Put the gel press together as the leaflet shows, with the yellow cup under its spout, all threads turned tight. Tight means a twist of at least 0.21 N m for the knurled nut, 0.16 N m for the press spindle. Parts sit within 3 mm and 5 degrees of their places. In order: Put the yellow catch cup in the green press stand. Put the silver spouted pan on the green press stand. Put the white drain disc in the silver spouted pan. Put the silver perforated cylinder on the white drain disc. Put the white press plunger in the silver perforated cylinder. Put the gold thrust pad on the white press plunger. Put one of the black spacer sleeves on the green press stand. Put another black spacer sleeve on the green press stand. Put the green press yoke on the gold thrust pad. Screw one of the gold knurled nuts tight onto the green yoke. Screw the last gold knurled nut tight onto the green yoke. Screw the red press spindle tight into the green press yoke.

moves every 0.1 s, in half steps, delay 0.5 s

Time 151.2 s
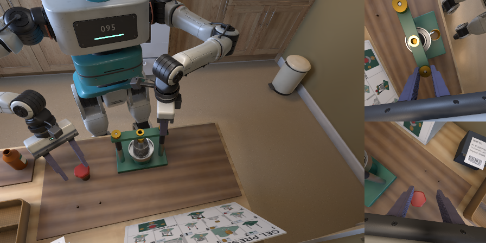C554 R435683320529591470429499430060e342630352 L506660353500600500505500600028e551606411

L497500500500610500500
L498500501500608500500
L498500501500600500510
L498500501500564500500
hold
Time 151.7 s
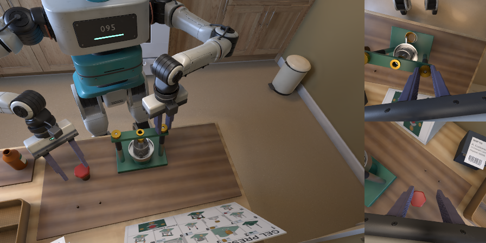C554 R435683320529591470429499430060e342630352 L505660353500600500588500548028e551607410

hold
L500500500500492500500
L502500499500454500500
L500500500500414500500
L500500500500396500500
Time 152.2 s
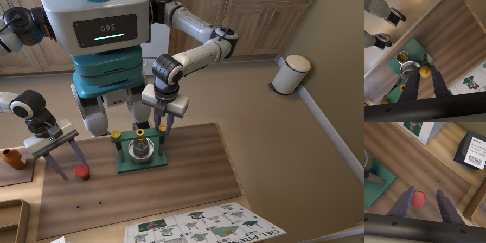C554 R435683320529591470429499430060e342630352 L505660353500600500593500463032e551609410

L500500500500392500500
L500500500501392502500e500488503
L500500500501392502500
L502498499500392500500
L500500500500392500500
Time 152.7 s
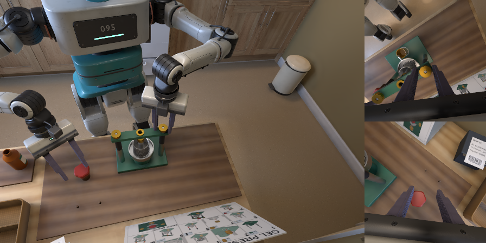C554 R435683320529591470429499430060e342630352 L505660353500600500600500493038e551608410

L498500501500392500500
L500500500500392500500
L500500500500392500500
L500500500498392501500
L500500500497392500500
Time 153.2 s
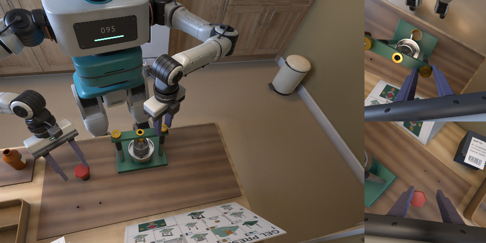C554 R435683320529591470429499430060e342631352 L505660352500600500550500587038e551606410

L500500500500392500500
L500500500500392500500
L500500500500392500500
L500500500500392500500
L500500500500392500500
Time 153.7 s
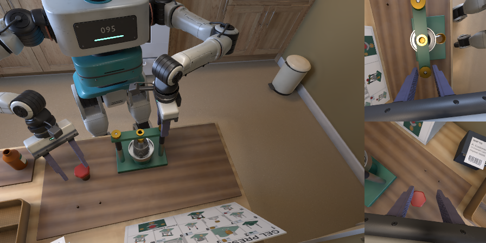C554 R435683320529591470429499430060e342631352 L505660353500600500462500592038e551605411

L500500500500392500500
L500500500500392500500
L500500500500392500500
L500500500500392500500
L500500500500392500500
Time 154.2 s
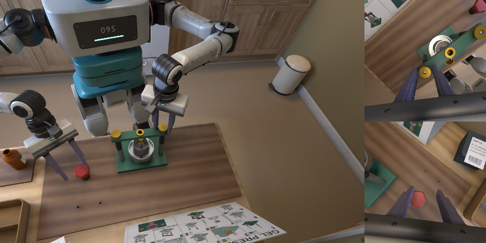C554 R435683320529591470429499430060e342631352 L505660353500600500400500506038e551603411

L500500500500392500500
L500500500500392500500
L500500500500398500500
L500500500500436500500
L500500500500478500500
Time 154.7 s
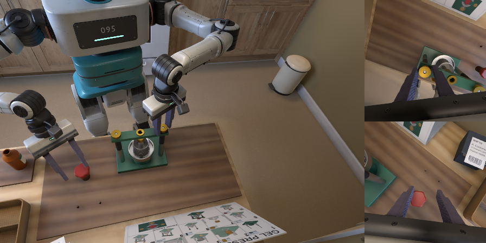C554 R435683320529591470429499430060e342631352 L505660353500600500434500425038e551602411

hold
L500500500500500500475
hold
hold
hold
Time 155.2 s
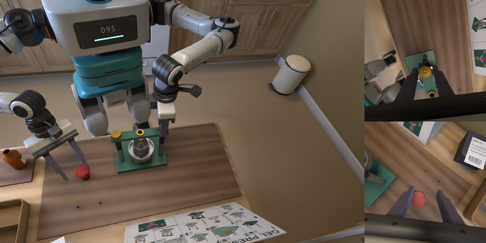C554 R435683320529591470429499430060e342631352 L505660353500600500516500401038e551600412

hold
hold
L500500500500544500500
L500500500500586500500
L500500500500600500500
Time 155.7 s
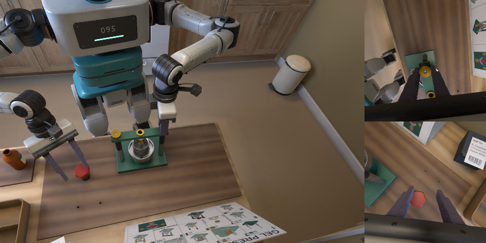C554 R435683320529591470429499430060e342631352 L505660353500600500518500402028e551600412

L502500499500602500500
L502500499500602500500
L500500497500602500500
L500500497500602500500
L500500497500602500500
L500500497500602500500
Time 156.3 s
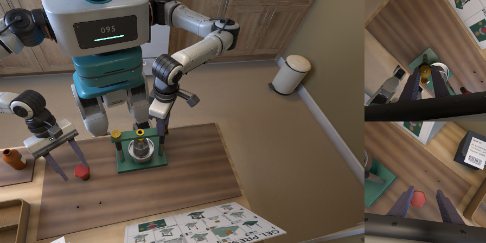C554 R435683320529591470429499430060e342631352 L505660353500600500459500409028e551602412

L500500497500602500500
L497500497498602501500
L497500497498602501500
L497500497498602501500
L497500497500602500500
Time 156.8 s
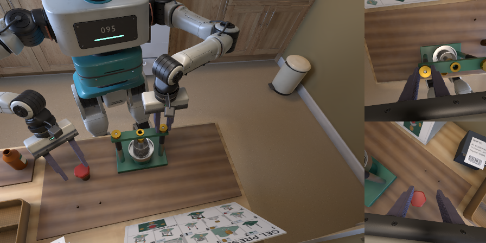C554 R435683320529591470429499430060e342631352 L505660353500600501402500481028e551604411

L497500497500602500500
L496500498498602501500
L496500498498602501500
L496500498500596500500
L496500498500560500500
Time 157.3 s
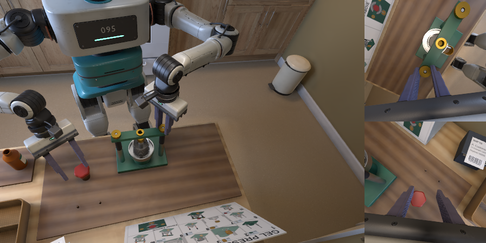C554 R435683320529591470429499430060e342631352 L505660353500600500428500569028e551606411

L496500498500522500500
hold
hold
L497500500501540502500
L497500500501582502500
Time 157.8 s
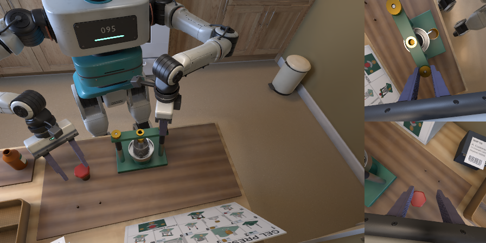C554 R435683320529591470429499430060e342631352 L506660353501600500509500600028e551607410

L497500500500596500500
L497500500500596500500
L496500501500598500500
L496500501500598500500
L497500500500598500500
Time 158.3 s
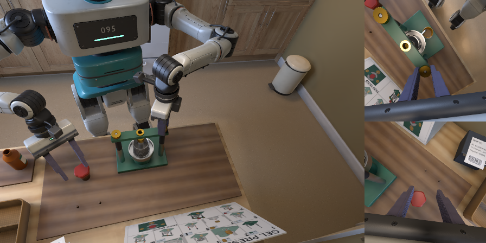C554 R435683320529591470429499430060e342631352 L506660353500600500534500594028e551608410

L497500500500600500500
L499500498500602500500
L497500500502594499500
L498500501502558499500
L498500501500524500500
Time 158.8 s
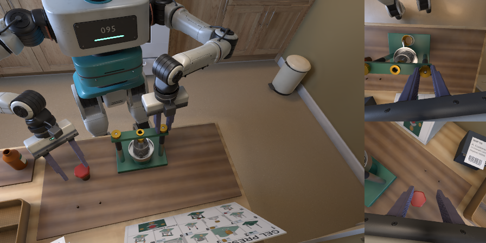C554 R435683320529591470429499430060e342631352 L505660353500600500595500533028e551609410

hold
hold
L497500500500500500510
L497500500500500500509
hold
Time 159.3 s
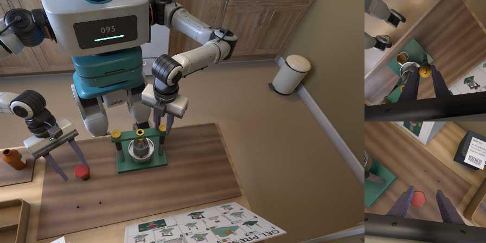C554 R435683320529591470429499430060e342631352 L505660353501600500593500463029e550610410

L500500500
L503500500500492500500
L503500500500456500500e503494503
L500500500500414500500
L500500500500396500500
L500500500500392500500
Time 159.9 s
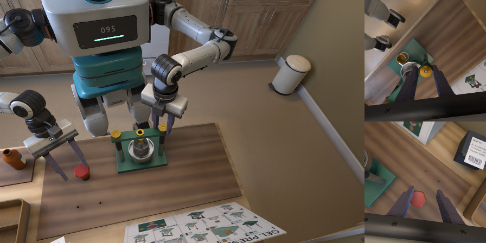C554 R435683320529591470429499430060e342631352 L505660353500600500592500461038e550610410

L500500500498392501500
L500500500498392501500
L500500500501392502500
L500500500501390502500
L500500500500392500500e500486503
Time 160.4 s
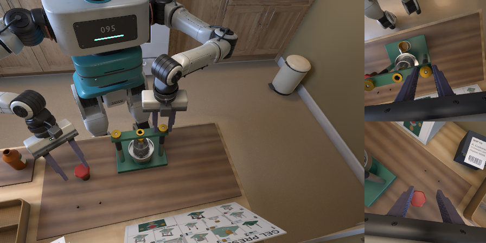C554 R435683320529591470429499430060e342631352 L505660353501600500597499523038e550609410

L500500500500392500500
L500498500500392500500
L500500500500398500500
L500500500500436500500
L500500500
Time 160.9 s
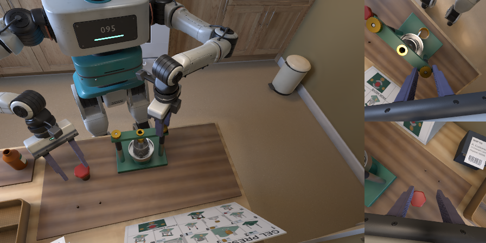C554 R435683320529591470429499430060e342631352 L505660353500600500531500595038e551608410

hold
L500500500500500500476
hold
hold
hold
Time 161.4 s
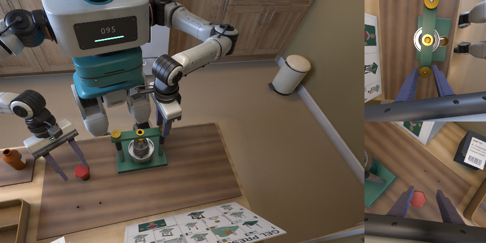C554 R435683320529591470429499430060e342631352 L505660353500600500454500589038e551606411

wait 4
L500500500500544500500
L500500500500588500500
L500500500500604500500
L500500500500478500500
hold
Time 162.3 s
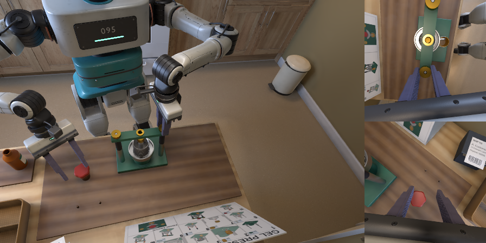C554 R435683320529591470429499430060e342631352 L505660353500600500454500589028e551606411

hold
hold
hold
L500500500500534500500
L500500500500570500500
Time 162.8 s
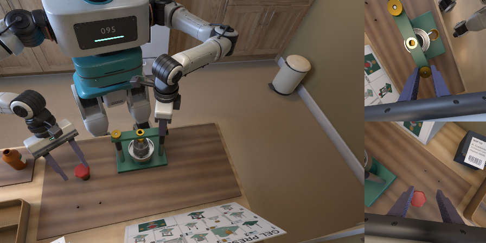C554 R435683320529591470429499430060e342631352 L505660353500600500490500599030e551607410

L500500500500586500500
L500500500500580500514
L500500500500550500500
hold
hold
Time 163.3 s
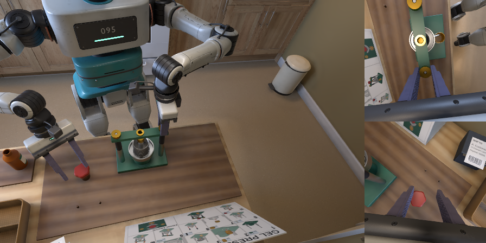C554 R435683320529591470429499430060e342631352 L505660353500600500482500598029e551607411

hold
hold
hold
hold
R502504506502468506503 L507476502501498502500e501480504
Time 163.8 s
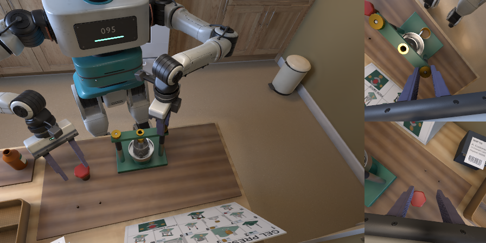C554 R435683320529591470429499430060e342631352 L505660353500600500535500594035e551608410

R505508512506434510500 L517454504501490504503e507460515
R503508513506422510500 L525460508500462516500e525472533
R500508513505420512500 L529480510500434528505e543502548
R500508513503420513500 L540494511498422535500e557520567
R500508513503420513504 L546500511496422535500
R497508513500420513500 L547502510490422535500
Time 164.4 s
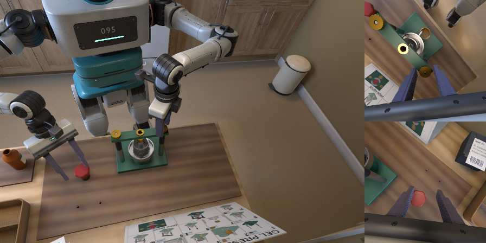C554 R436684320530592473435499424060e342631352 L506658353500600501535499594043e551606411

R496506511497420513500 L549502506486420533505
R496506508495422512500 L554504505484420531500
R496508508493422511503 L556502505480420530500
R495508507491420511500 L559502502474420525500
R495508504489420509500 L562502503470420517505
